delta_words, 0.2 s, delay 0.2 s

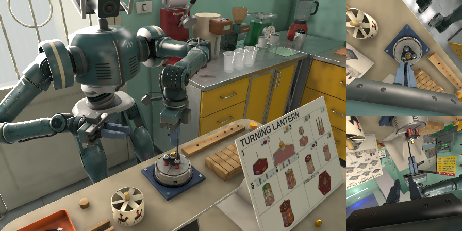R -146 443 648, 97 0 -25, 25 1 97, 22. L 9 473 650, 1 100 0, 39 0 92, 5. Base. Camera 1456, 0 51 86, 100 -1 0

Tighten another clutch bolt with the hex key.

R right 0 tipaway 0 L right 5 away 4 cw 46 close 5 B500500500
